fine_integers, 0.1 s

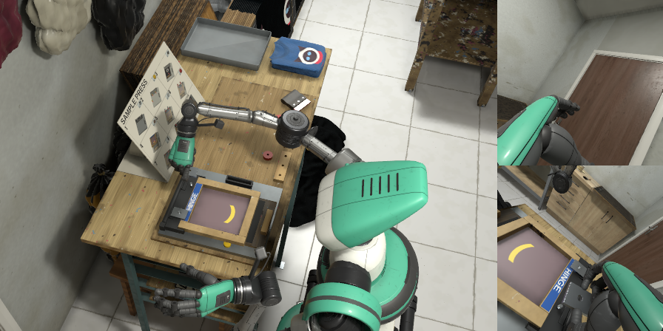R 612 -207 131, -1 -2 -100, -6 100 -2, 19, tips 17 23 107, 18 69 108, 6 45 63, -10 43 56, -22 42 51. L 450 326 457, 99 -12 -9, -15 -89 -44, 96, tips 15 12 123, 21 -106 124, 4 -106 125, -13 -107 122, -28 -104 102. Base. Camera 166 878 1640, 14 -61 -78, -96 -26 4
61183,-20667,13107,939,-31320,248,1924,1703,2269,10680,1764,6901,10811,614,4485,6288,-978,4270,5569,-2193,4193,5068,45044,32577,45673,-20795,6164,-19560,9600,1502,1197,12309,2112,-10564,12424,395,-10617,12530,-1256,-10691,12154,-2814,-10438,10222,0,0,0

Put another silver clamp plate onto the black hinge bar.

62302,-19872,11463,117,-31424,361,441,1690,2957,10479,1905,5906,10404,615,4494,6290,-988,4290,5546,-2158,4194,5064,45028,32562,45679,-20788,6173,-19570,9600,1500,1195,12310,2112,-10562,12425,395,-10616,12531,-1257,-10692,12153,-2815,-10437,10222,-3,-9,-1
